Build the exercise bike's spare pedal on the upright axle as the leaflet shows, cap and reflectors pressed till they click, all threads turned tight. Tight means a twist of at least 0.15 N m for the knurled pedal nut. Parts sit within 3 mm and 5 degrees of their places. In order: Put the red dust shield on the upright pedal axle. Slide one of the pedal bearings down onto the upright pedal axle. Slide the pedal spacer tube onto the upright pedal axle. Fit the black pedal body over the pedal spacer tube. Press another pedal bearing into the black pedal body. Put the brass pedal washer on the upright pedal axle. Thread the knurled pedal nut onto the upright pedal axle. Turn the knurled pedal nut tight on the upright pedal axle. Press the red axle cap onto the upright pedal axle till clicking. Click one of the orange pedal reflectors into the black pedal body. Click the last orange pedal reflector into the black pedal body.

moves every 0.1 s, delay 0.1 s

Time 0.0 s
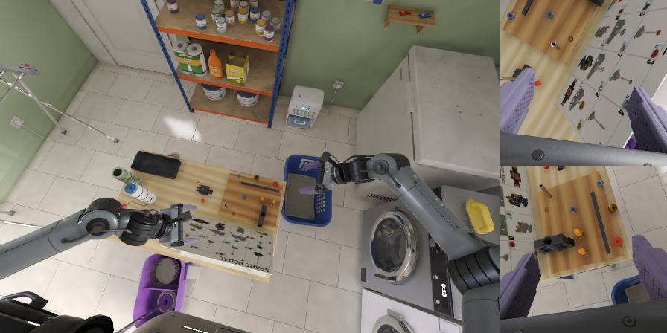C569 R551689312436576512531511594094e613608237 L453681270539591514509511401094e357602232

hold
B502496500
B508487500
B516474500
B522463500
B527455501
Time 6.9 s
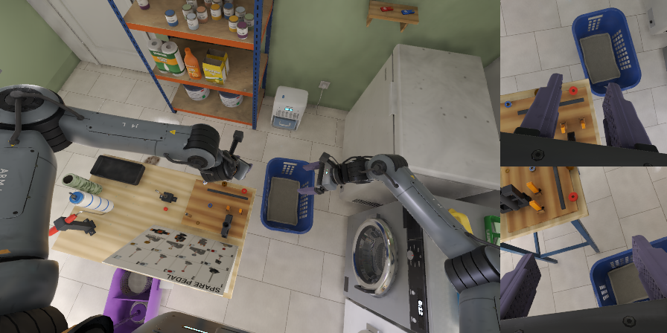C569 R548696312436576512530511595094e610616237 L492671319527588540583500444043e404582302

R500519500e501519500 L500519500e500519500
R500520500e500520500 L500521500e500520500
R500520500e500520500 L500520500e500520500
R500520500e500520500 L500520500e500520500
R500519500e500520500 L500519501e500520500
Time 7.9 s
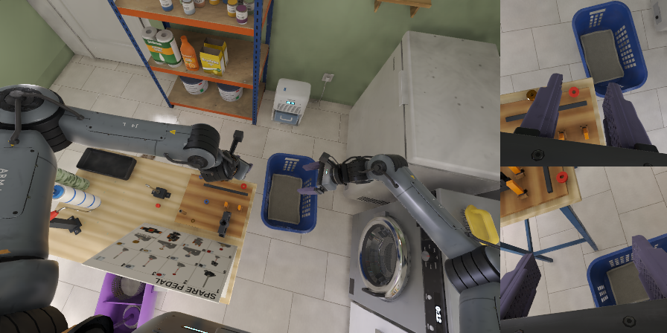C569 R554694310436576511529511595094e616613236 L498668316526588540584500445043e410580299

R500521500e500521500 L500521500e500521500
R500522500e500521500 L500521500e500522500
R500521500e500521500 L500521500e500521500
R500520500e500520500 L500520500e500520500
R500518500e500520500 L500519500e500519500
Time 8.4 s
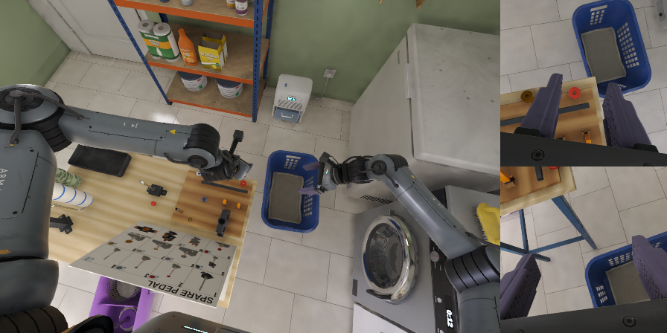C569 R551694311436576512531511595094e612613236 L495668318527588540583500444043e407579301

R500516500e501519499 L500516500e500518500
R500512500e503515499 L500511500e500514500
R501506500e502508500 L500506500
hold
hold
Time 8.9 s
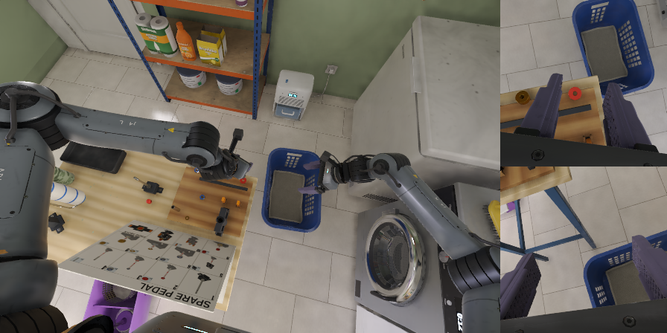C569 R550688309436576512530511595094e612608234 L494663316527588540583500444043e405574299

hold
hold
hold
L500503500
L500509500
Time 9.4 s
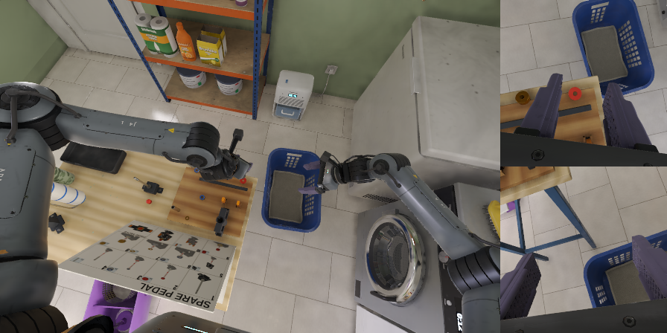C569 R550689309436576512530511595094e612608234 L493663316527588540583500444043e405574299

L500524500500499500500
L500538500
L499545499
L499545499
L499544500e507521497
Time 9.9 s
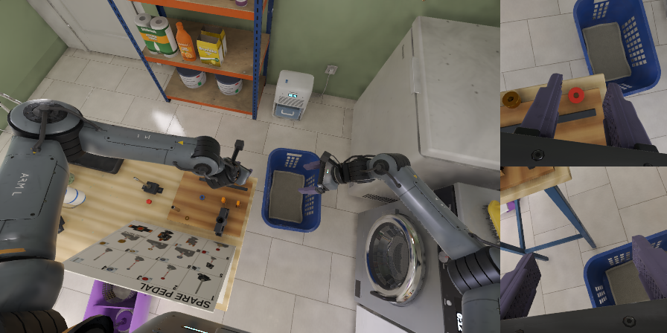C569 R550689309436576512530511595094e612608234 L493683316526588540584500445043e407586298

L500542500e509519497
L501536500e508519496
L500530500e507515497
R499501500 L499521500
L499512500
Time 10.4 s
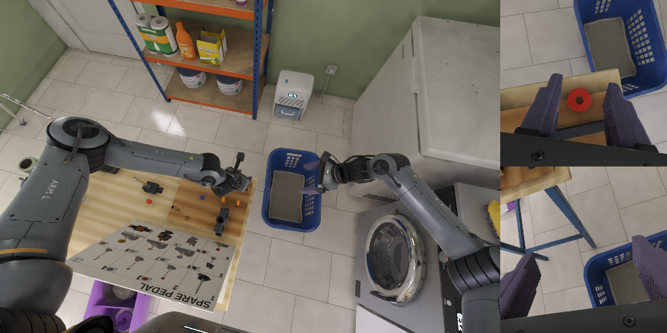C569 R550689309436576512530511595094e612608234 L493702316526588540584500445043e412595296

L500506499
hold
hold
hold
L500503501
L500507501
